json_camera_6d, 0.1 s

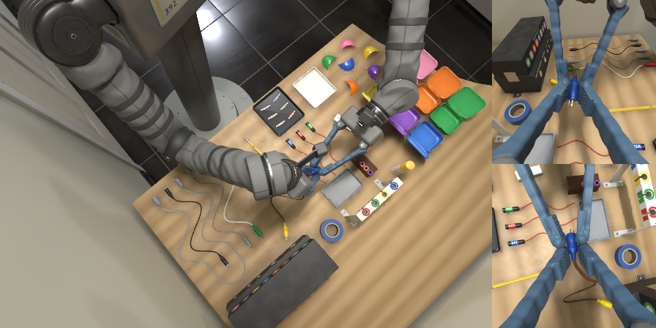R 159 29 834, 49 3 87, 60 71 -36, 12. L 183 8 833, -67 70 24, -60 -70 39, 12. Camera 1747, -1 -20 -98
{"right": {"position": [0.159, 0.029, 0.834], "rotation": [0.629, -0.702, -0.334, 0.601, 0.711, -0.365], "gripper": 0.012}, "left": {"position": [0.183, 0.008, 0.833], "rotation": [-0.440, -0.120, -0.890, -0.595, -0.703, 0.389], "gripper": 0.012}}

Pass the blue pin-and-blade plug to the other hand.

{"right": {"position": [0.159, 0.029, 0.834], "rotation": [0.628, -0.703, -0.335, 0.601, 0.711, -0.365], "gripper": 0.000}, "left": {"position": [0.183, 0.007, 0.833], "rotation": [-0.439, -0.120, -0.890, -0.595, -0.704, 0.388], "gripper": 0.045}}
